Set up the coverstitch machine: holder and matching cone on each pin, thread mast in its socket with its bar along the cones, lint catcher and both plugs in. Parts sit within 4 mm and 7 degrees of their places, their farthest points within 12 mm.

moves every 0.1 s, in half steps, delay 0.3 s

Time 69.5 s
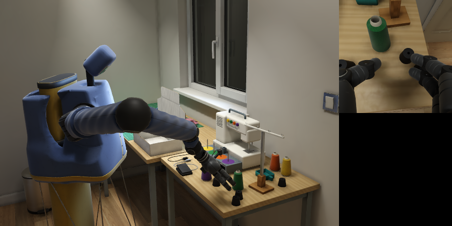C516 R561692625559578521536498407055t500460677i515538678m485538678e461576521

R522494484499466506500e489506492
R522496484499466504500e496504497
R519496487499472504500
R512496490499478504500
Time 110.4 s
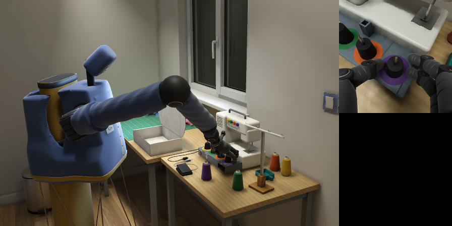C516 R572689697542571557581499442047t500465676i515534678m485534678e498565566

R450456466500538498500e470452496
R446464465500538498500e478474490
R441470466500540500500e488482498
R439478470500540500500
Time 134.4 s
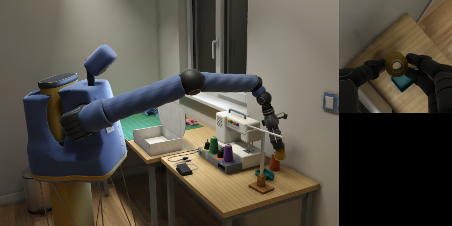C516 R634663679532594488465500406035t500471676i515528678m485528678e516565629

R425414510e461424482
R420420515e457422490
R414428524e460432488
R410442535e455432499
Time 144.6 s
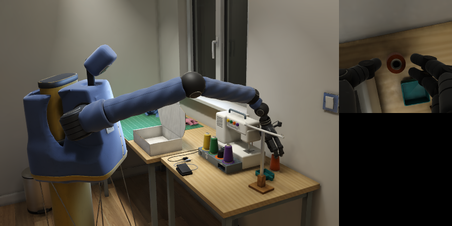C516 R637686695532595505517500401051t500463677i515536678m485536678e520576631

R498506502t500505500i500495500m500495500
Rt500505500i500495500m500495500
Rt500499500i500495500m500499500
Rt500503499i500499499m500498499
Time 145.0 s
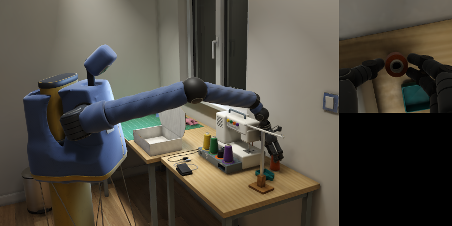C516 R637691695532595505517500401039t500468677i515530678m485530678e521579630

Rt500507498i500496499m500495498
Rt500511497i500495498m500493498
Ri500493498m500492498
Rt500510497
R498496502
R498484502
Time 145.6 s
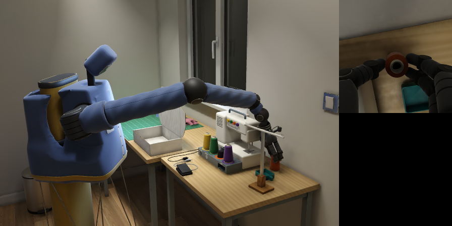C516 R637691695532595505517500401035t500471676i515528678m485529678e521579630

R498464500500502500500
R495434495500506500500
R491412486500510500500
R485400473500512500500
R479400463500512500500
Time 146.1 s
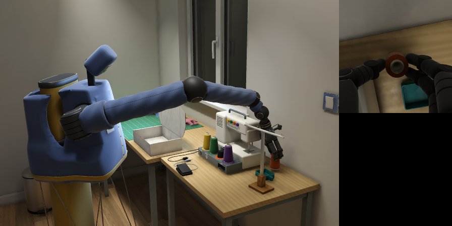C516 R637685695532594505515500401035t500471676i515528678m485529678e520575630

R468400463500512500500
R457404471500512502500
R442408483500514502500
R430414492500514502500
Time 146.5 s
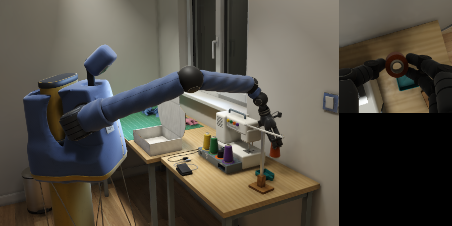C516 R632664688533594502506500400035t500471676i515528678m485529678e514561623

R422420501498512502500
R417424508498512502500
R411432517500512502500
R408440523500514502500
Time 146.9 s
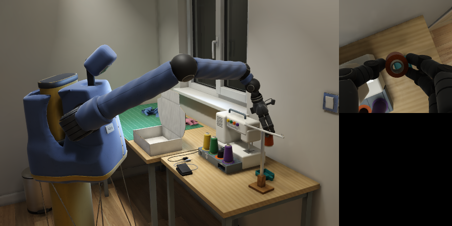C516 R619646685534594499496500400035t500471676i515528678m485529678e507547615

R406450533500514502500
R406462543500512502500
R408484553500512502500e477460526
R410508564499512504500e477458546
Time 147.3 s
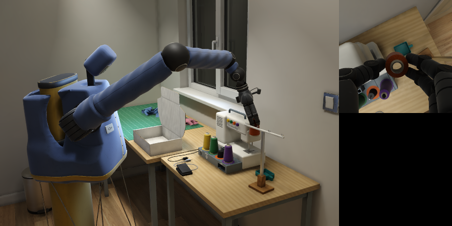C516 R602634687534594496488500401035t500471676i515528678m485529678e501539611

R419534568499512504500e497484548
R428556565500514502500e516512542
R438572557500514502500
R445578554500512502500
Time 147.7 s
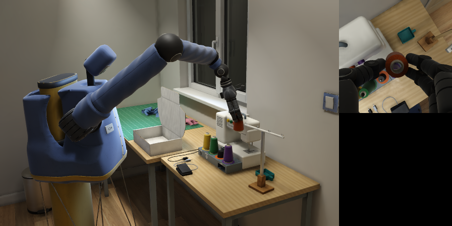C516 R581634700533594493478500402035t500471676i515528678m485529678e495529617

R449578551500512500500
R456572548500510500500
R466554536500508500500
R479534522
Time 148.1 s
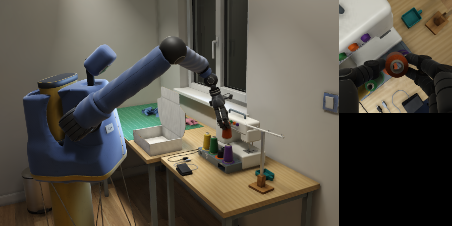C516 R569650711532594489468500405035t500471676i515528678m485529678e500535626

R490514510502502500500
R495504503
hold
hold
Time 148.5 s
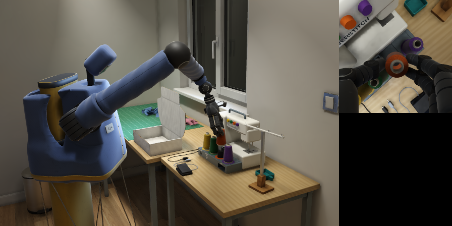C516 R564659717531594488465500406035t500471676i515528678m485529678e504539631

R498510500498498502500
R500526500497498504500
R500542502
R500552502e517530507
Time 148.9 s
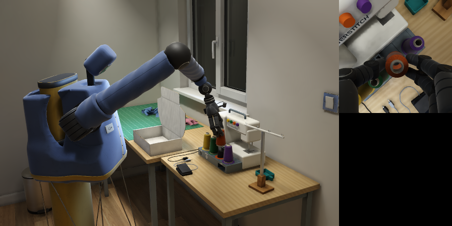C516 R564660716531594488465500406035t500471676i515528678m485529678e504540631

R498558500
R498554500
R496540501
R498526502
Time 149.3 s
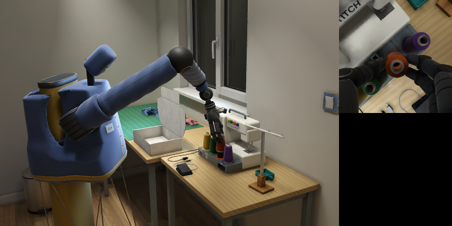C516 R565671716529595488465499406035t500471676i515528678m485529678e507546632

hold
R498500502
hold
hold
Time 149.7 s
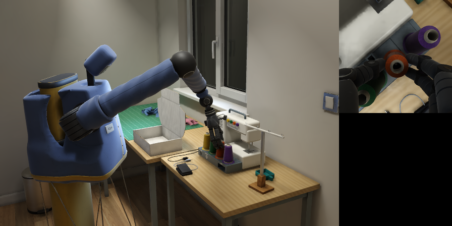C516 R565678716529595488465499406035t500471676i515528678m485529678e509550633

Rt500507499i500494499m500494499
Rt500502500i500498500m500498500
Rt500499500i500501500m500501500
Rt500498500i500502500m500502500
Rt500497500i500503500m500503500
Rt500496500i500504500m500504500
Rt500494500i500506500m500506500
Rt500495500m500504500
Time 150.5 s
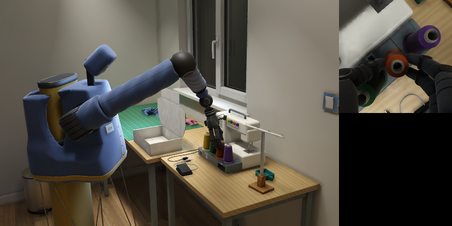C516 R564678716529595488465499406040t500469677i515531678m485531678e509550633

Ri500503500
hold
Rt500499500
hold
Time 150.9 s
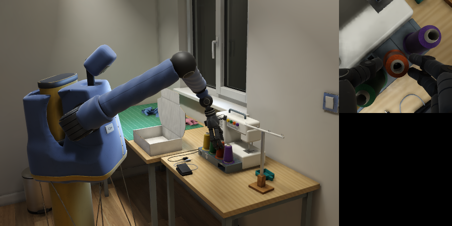C516 R564678716529595488465499406051t500462677i515536678m485536678e509550633

hold
R493484503t500505500i500495500m500495500
R489466506500498498500
R481440504500492490500t500505500i500495500m500495500
R478422496501484482500t500501500i500499500m500499500
R492426468503478476500t500503499i500497499m500497499
R513442435503476472500t500503500i500497500m500497500e464456403
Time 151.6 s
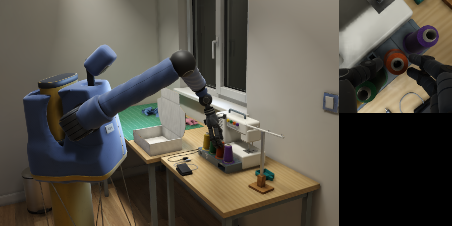C516 R563673717531594488466499406043t500466677i515532678m485532678e507545631

R525462413503474472500t500503499m500497499e466472383
R531474406503474472500t500506499i500496499m500495499
R531482404503476472500t500501500i500499500m500499500
R533484405503476472500t500504500i500497500m500497500
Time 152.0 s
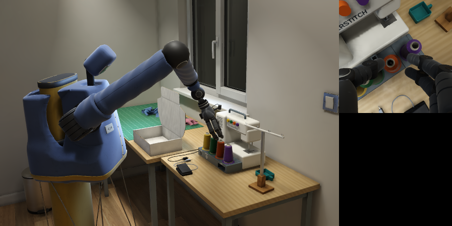C516 R564659708549587497483506402037t500469676i515529678m485529678e499535613

R532484408503476472500t500498501i500501501m500502501
R532484410503476474500t500498501e455536353
R529486412503476474500e445532363
R531486416503478474500e443546363
